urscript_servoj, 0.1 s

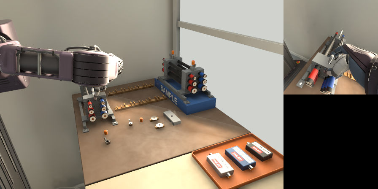R joints 85 38 -105 110 117 -47 -26, 348 0 126, -38 0 -92, 2 100 -1, 31, tips 12 17 104, 19 60 106, 6 61 105, -8 36 47, -18 35 43. Torso joints 699. Base. Camera 284 -857 529, 28 85 -44, 94 -34 -7
servoj([1.4813, 0.6623, -1.8272, 1.9203, 2.0485, -0.8280, -0.4597])
rq_move(157)
set_thumb([0.012, 0.017, 0.104])
set_index([0.019, 0.060, 0.106])
set_middle([0.006, 0.061, 0.105])
set_ring([-0.008, 0.036, 0.047])
set_little([-0.018, 0.035, 0.043])
set_torso([0.699])
set_base([0.000, 0.000, 0.0000])

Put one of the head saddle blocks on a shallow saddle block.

servoj([1.4722, 0.6623, -1.8252, 1.9070, 2.0477, -0.8311, -0.4723])
rq_move(204)
set_thumb([0.011, 0.031, 0.101])
set_index([0.018, 0.052, 0.104])
set_middle([0.005, 0.055, 0.103])
set_ring([-0.009, 0.035, 0.047])
set_base([0.000, 0.000, -0.0002])
